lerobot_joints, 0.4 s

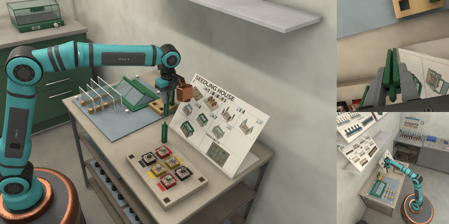R joints 29 14 82 0 84 68, 704 -361 168, 0 1 -100, 99 -12 0, 20. Base. Camera -61 -1062 865, 60 54 -60, 69 -72 4
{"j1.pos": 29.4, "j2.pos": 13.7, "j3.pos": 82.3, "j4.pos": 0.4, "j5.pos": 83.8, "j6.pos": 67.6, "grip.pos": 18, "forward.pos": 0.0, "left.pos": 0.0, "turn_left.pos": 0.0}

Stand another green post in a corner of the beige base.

{"j1.pos": 38.2, "j2.pos": 15.5, "j3.pos": 79.4, "j4.pos": -0.1, "j5.pos": 84.8, "j6.pos": 60.0, "grip.pos": 0, "forward.pos": 0.0, "left.pos": 0.1, "turn_left.pos": 0.0}
